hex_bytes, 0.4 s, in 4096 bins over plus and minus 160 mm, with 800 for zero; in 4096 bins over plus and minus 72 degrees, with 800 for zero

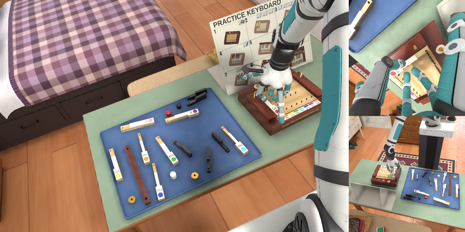R 242 724 647, -6 100 3, 91 4 41, 21, tips 0 -18 146, 111 -36 130, 11 15 147, -11 15 146, -111 -36 131. Base. Camera 826, -10 77 63, 99 13 0

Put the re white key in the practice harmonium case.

89D47D71680D7F580FE678007E48268257F37DE80D8148217EB8168227E87EE7EC800800800
